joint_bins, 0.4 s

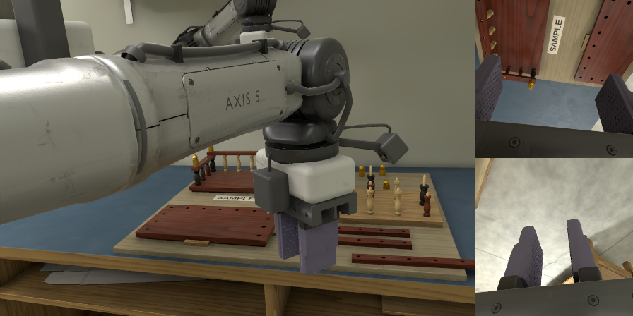R joints 94 37 -92 107 93 -89 25, 500 -139 167, 0 0 -100, 71 -71 0, 28. L joints 153 85 -127 129 110 -106 46, 321 404 293, 0 0 -100, 0 -100 0, 94. Torso joints 262. Base. Camera 566 -533 379, -31 91 -26, 95 30 -8

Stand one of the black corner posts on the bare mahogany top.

128 128 128 128 128 128 128 75 128 128 128 128 128 127 128 255 128 128 128 137
